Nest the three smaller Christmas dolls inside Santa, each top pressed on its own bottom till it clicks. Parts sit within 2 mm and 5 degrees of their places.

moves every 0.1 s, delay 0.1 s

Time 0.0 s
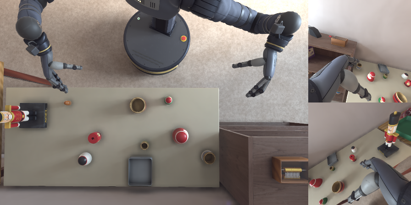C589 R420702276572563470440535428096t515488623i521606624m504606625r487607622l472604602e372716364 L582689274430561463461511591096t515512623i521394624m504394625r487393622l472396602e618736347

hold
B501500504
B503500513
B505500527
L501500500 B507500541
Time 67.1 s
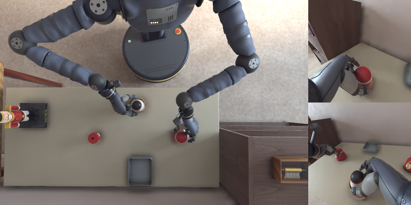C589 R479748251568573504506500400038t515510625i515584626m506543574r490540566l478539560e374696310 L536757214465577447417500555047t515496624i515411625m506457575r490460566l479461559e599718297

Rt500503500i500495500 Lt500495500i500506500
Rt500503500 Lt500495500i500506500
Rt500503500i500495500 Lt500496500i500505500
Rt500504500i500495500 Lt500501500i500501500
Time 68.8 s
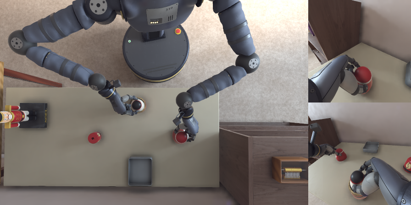C589 R479748251568573504506500400027t515516625i515574625m506544567r490540559l479539554e374696310 L536757214465577447417500555037t515490624i515419625m506457565r491460558l479460552e599718297

R501498501
R501499501m500501498r499501499l500501499
R501501501 Lt502481498m500499499r500499499l500499499
R500502500
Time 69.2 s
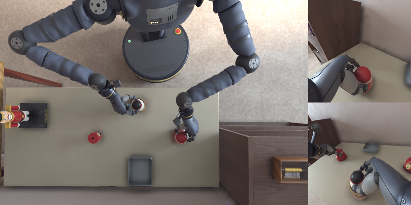C589 R479748251568573504506500400027t515517625i515574625m506544564r490541557l479540552e374696310 L536757214465577447417500555038t515490624i515420625m506456563r490459557l479459551e599718297

Rm500501499r500501499l500501499
Lr500498499
hold
hold
Rt501513498i501487498r500501500
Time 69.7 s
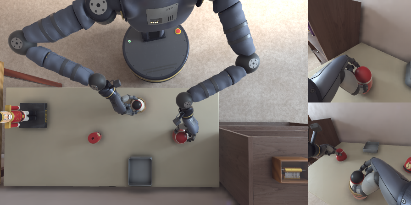C589 R479748251568573504506500400028t515517625i515574625m506545563r490542556l478541551e374696310 L536757214465577447417500555038t516490624i515420625m506455563r490457556l478458551e599718297

R500500500500499500500t500504500i500496500r500501500
R500499500t500499500i500501500r500499500
R500498500t500497500i500502500r500499500
R499492501t500497500i500503500
R498485500t500496500i500504500m500500501l500500501
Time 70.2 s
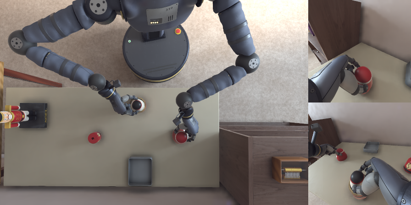C589 R479748251568573505507500400031t515515625i515576626m506545563r490542556l478541551e374696310 L536757214465577447417500555038t516490624i515420625m506455563r490457556l478458551e599718297

R496476500t500489500i500512500m500499505r500498503l501498502
R493472498500501500500t500489500i500513500m500499506r500499506l501498505
R485480493500504502500m500500506r500499505l500499504
R476492488500508503500m500500506l500500503
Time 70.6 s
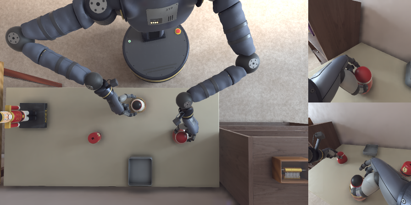C589 R477739251568573504506500400045t515506625i515587626m506544567r490540559l479540553e373694313 L536757214465577447417500555038t516490624i515420625m506455563r490457556l478458551e599718297

R467503486500513504500m500499505r500500502l500501503
R460509488500517504500m500499504r500500502
R453508494500517503500t500501500r500500502l500500502
R449504501500514500500r500500502e492497543 Le500501500
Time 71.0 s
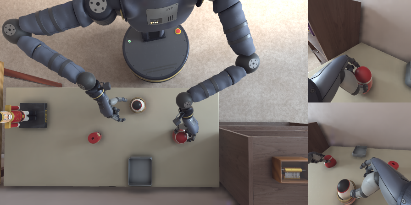C589 R463739245564577492489500401050t515502625i515591626m506544573r490540563l478540557e371692320 L536757214465577447417500555038t516490624i515420625m506455563r490457556l478458551e599718297

R451500506500510498500r500500502l500500501e493498549
R457498508499506496500r500500502l501500501
R468498507499503496500
R479498504499501497500
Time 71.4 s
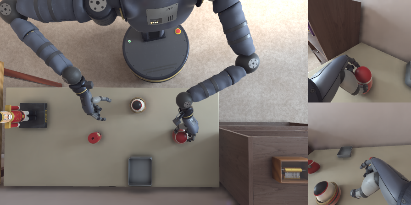C589 R443740246564575482473500404050t515503625i515591626m506544574r490540565l478540559e368691339 L536757214465577447417500555038t516490624i515420625m506455563r490457556l478458551e599719297

R490499502l500499501
hold
hold
hold
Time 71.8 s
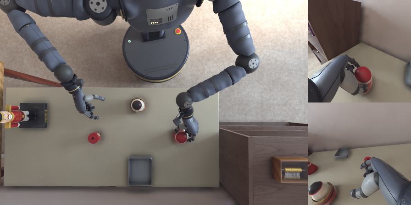C589 R437739247565573481472500404050t515503625i515591626m506544574r490540566l479539560e368689345 L536757214465577447417500555038t516490624i515420625m506455563r490457556l478458551e599719297

L500494500
L499487501
L494477505500502500500
L487471510500504500500e501486496
R500500500 L477468516500507500500e498484494
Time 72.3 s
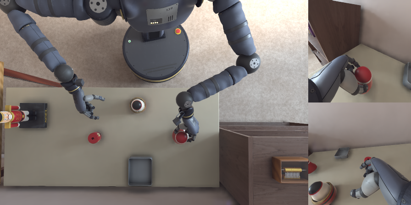C589 R437739247565573481472500404050t515503625i515591626m506544574r490540566l479539560e368689345 L535752215464577447417500556038t516490624i515420625m506455563r490457556l478458551e600717297

L467470522500510500500e495486493
L463473526500511500500e491489492
L462475527500512500500e490490492
L461475527501512500500e487490491
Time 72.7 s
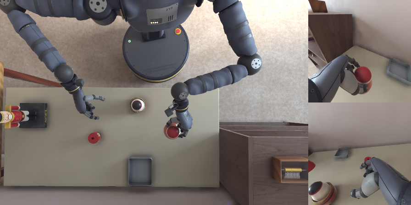C589 R437739247565573481472500404050t515503625i515591626m506544574r490540566l479539560e368689345 L522739224458577452425500566038t516490624i515420625m506455563r490457556l478458551e598711294

L461476528501512500500e485490491
L460477528500512500500e484490491
L460479528500512500500e480490490
L460482528500512500500e478490490
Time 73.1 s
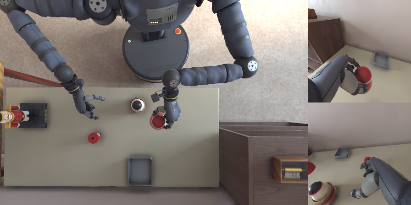C589 R437739247565573481472500404050t515503625i515591626m506544574r490540566l479539560e368689345 L505729236450577460438500578038t516490624i515420625m506455563r490457556l478458551e591707290

L460485528500512500500e476492491
L463490526500511501500e478495493
L469496523500509501500
L480503515500506500500
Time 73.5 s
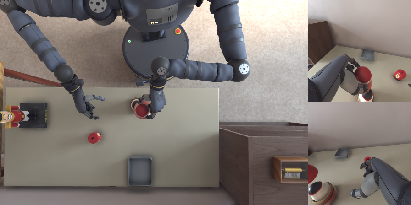C589 R437739247565573481472500404050t515503625i515591626m506544574r490540566l479539560e368689345 L488723248444577469452500588038t516490624i515420625m506455563r490457556l478458551e582703286

L489506508500504500500
L496505503
L499503501
hold
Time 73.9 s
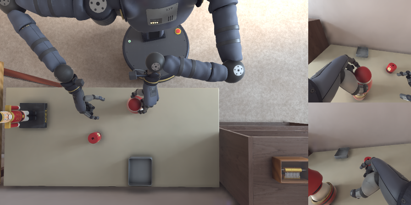C589 R437739247565573481472500404050t515503625i515591626m506544574r490540566l479539560e368689345 L482724252442577473458500591038t516490624i515420625m506455563r490457556l478458551e578704285

hold
hold
L501504500
L501510500
L500518500
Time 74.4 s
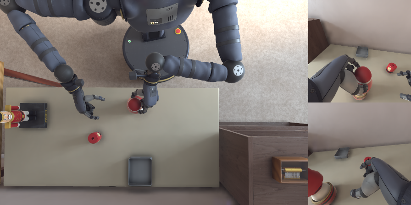C589 R437739247565573481472500404050t515503625i515591626m506544574r490540566l479539560e368689345 L482725252442577473458500591038t516490624i515420625m506455563r490457556l478458551e578705285

L500523500
L500527500e503512503
L501527500
L501522500
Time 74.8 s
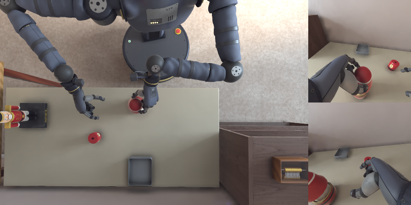C589 R437739247565573481472500404050t515503625i515591626m506544574r490540566l479539560e368689345 L482735252442577473458500591038t516490624i515420625m506455563r490457556l478458551e579710287

L500517500
L500514500
L500512501
L501510500
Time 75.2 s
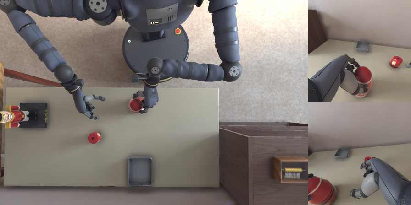C589 R437739247565573481472500404050t515503625i515591626m506544574r490540566l479539560e368689345 L482743252442577473458500591038t516490624i515420625m506455563r490457556l478458551e579715288

L501511500t499481498
L500510500
hold
hold
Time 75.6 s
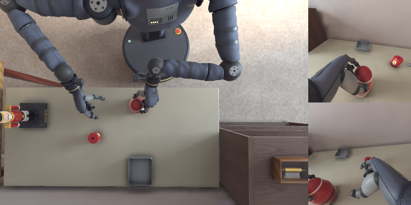C589 R437739247565573481472500404050t515503625i515591626m506544574r490540566l479539560e368689345 L482744252441576472458501591038t518490624i516420625m506455563r490457556l478458551e580716289

hold
L499504500t498486499i500514499e498497499
L499500500502499499500t499495500i500505500
L499500500t500501500i500499500
L500499500t501502500i500498500
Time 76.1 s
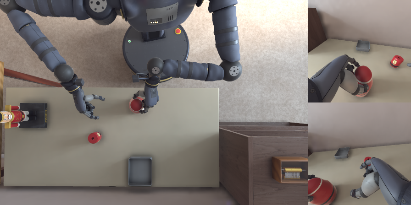C589 R437739247565573481472500404050t515503625i515591626m506544574r490540566l479539560e368689345 L482744252442577473458500591039t517490624i516419625m506455563r490457556l478458551e579715288

L501494500t501503500i500497500
L501487501t500504500i500497500
L503477501t499511500i500488500m500501505r500502504l500502504
L505470501500499500500t498515500i499484500m500501506r500501503l500501503e502483496
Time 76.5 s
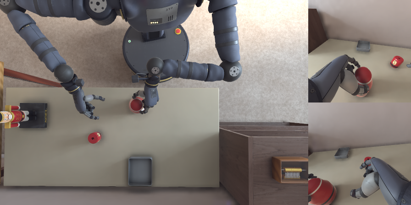C589 R437739247565573481472500404050t515503625i515591626m506544574r490540566l479539560e368689345 L482742252442577473457500590044t518494624i516416625m506455563r490457556l478458551e579714288

L511473499500498500500i499486500m500500506r500502507l501502506e507482497
L517482495500496500500i499493499m500500506r500501504l500501503e510489500
L527495490500493500500m500500505r500500504e517497504
L536504486500490500500m500501504r500500502l500500502
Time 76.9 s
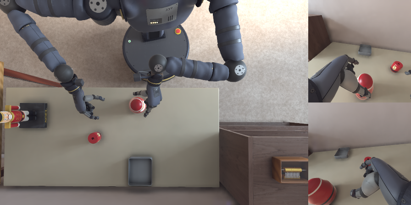C589 R437739247565573481472500404050t515503625i515591626m506544574r490540566l479539560e368689345 L487731252443577471454500589066t516508624i515399625m506456570r490459562l479461556e582708287

L538507484500489500500r500500502
L534506484499490500500
L524505488500493500500m500500501r500500502l500500502
R500500500 L515504493500495500500r500501501
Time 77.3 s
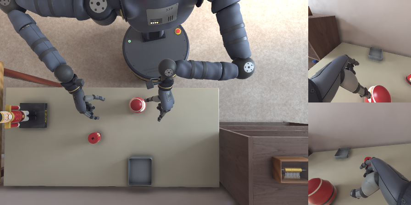C589 R437739247565573481472500404050t515503625i515591626m506544574r490540566l479539560e368689345 L502733245448577463442500581064t515508624i515403626m506457574r490459564l478461558e591710290

L507501496r500501501
hold
Ll501500500
hold
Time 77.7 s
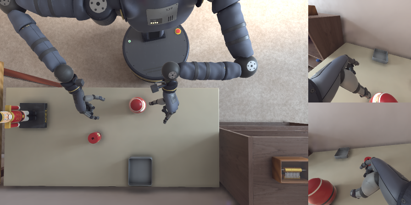C589 R437739247565573481472500404050t515503625i515591626m506544574r490540566l479539560e368689345 L506734243449577461438500579064t515508624i515403626m506457574r490460566l478461559e593710292

hold
hold
hold
hold
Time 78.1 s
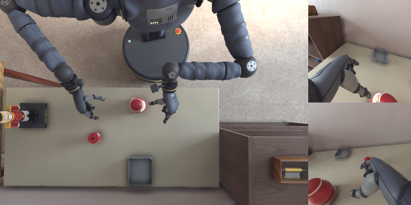C589 R437739247565573481472500404050t515503625i515591626m506544574r490540566l479539560e368689345 L506734243450577461438500579064t515508624i515403626m506457574r490460566l479461559e593710292

hold
hold
hold
hold
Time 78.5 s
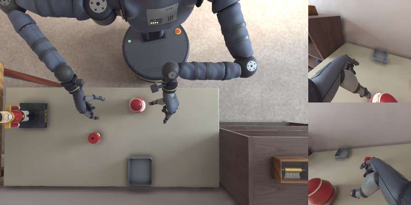C589 R437739247565573481472500404050t515503625i515591626m506544574r490540566l479539560e368689345 L506734243450577461438500579064t515508624i515403626m506457574r490460566l479461559e593710292

done
